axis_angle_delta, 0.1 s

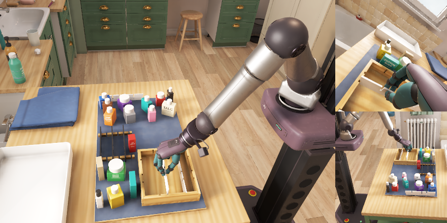R 561 115 85, 10 8 -99, 99 -8 9, 0, tips 15 38 124, 24 53 125, 6 54 125, -10 42 56, -22 41 51. Base. Camera 707 745 872, -17 -76 -63, -98 17 6

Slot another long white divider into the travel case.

position: 0.0 0.0 -0.7; thumb: 0.1 0.9 -0.3; index: -0.1 -0.5 -0.2; middle: 0.0 -0.5 -0.2; ring: 0.0 0.0 0.0; little: 0.0 0.0 0.0
base: 0.0 0.0 0.0
